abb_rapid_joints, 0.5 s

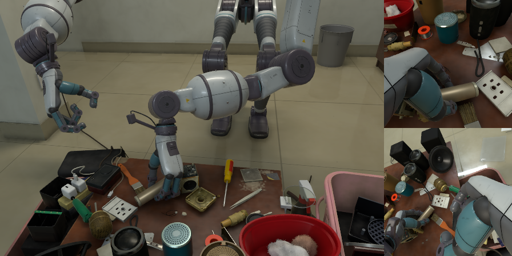R joints 70 73 -40 96 99 -49 46, 731 -405 230, -18 77 -62, 82 -23 -52, 31, tips 24 23 134, 24 94 137, 9 54 92. L joints 80 -1 -62 73 0 -83 117, 790 -213 27, 10 -38 -92, -65 -73 23, 23, tips 21 -34 153, 30 -79 154, 6 -76 153. Torso joints 91. Camera 1415 37 648, -83 -18 -53, -18 98 -4
T_ROB_R: MoveAbsJ [70.1,72.5,-40.5,96.4,99.0,-49.4,46.0], vmax, fine, tool0;
T_ROB_R: g_MoveTo 30.6;
T_ROB_R: Set_thumb [23.8,22.8,134.4];
T_ROB_R: Set_index [24.1,93.5,136.7];
T_ROB_R: Set_middle [8.6,54.1,92.5];
T_ROB_L: MoveAbsJ [79.7,-1.5,-62.5,72.7,0.3,-83.4,116.7], vmax, fine, tool0;
T_ROB_L: g_MoveTo 23.2;
T_ROB_L: Set_thumb [21.2,-34.1,153.2];
T_ROB_L: Set_index [30.3,-79.2,154.0];
T_ROB_L: Set_middle [5.8,-76.1,153.2];
Set_torso [90.7];

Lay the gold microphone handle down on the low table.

T_ROB_R: g_MoveTo 30.8;
T_ROB_R: Set_thumb [23.7,22.8,134.5];
T_ROB_R: Set_index [24.0,93.7,136.7];
T_ROB_R: Set_middle [8.6,54.1,92.3];
T_ROB_L: MoveAbsJ [79.7,-1.6,-62.4,72.6,0.4,-83.5,116.6], vmax, fine, tool0;
T_ROB_L: g_MoveTo 25.5;
T_ROB_L: Set_thumb [21.5,-33.0,153.3];
T_ROB_L: Set_index [30.5,-79.9,154.1];
T_ROB_L: Set_middle [5.6,-76.7,153.4];
